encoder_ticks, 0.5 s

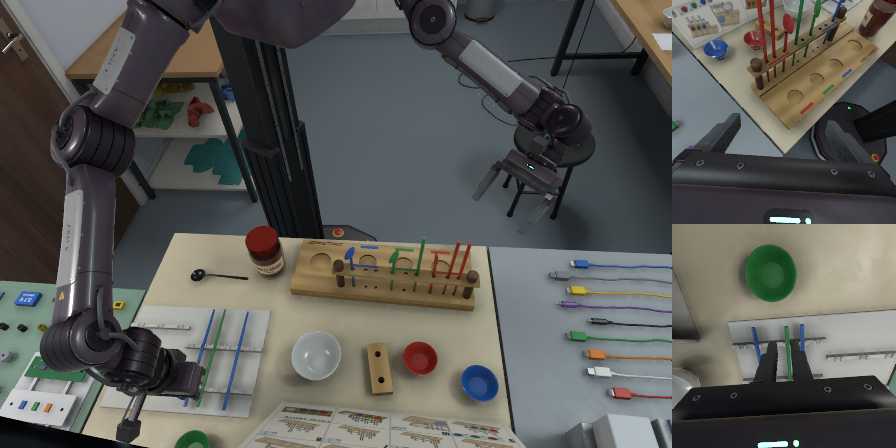R joints -21 52 25 53 -70 -26 94, 214 -639 83, -2 6 -100, -87 -50 -1, 16. L joints 41 -15 38 31 -47 -88 -78, 542 -9 157, -24 -66 -71, -94 34 0, 110. Torso joints 944. Base. Camera 623 -640 831, -41 49 -77, 82 57 -9
1806,2640,2330,2653,1253,1753,3114,16,2511,1876,2480,2403,1511,1051,1162,110,944,0,0,2048

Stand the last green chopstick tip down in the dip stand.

1842,2637,2298,2603,1272,1755,3086,16,2511,1876,2481,2402,1512,1051,1161,110,944,0,0,2048
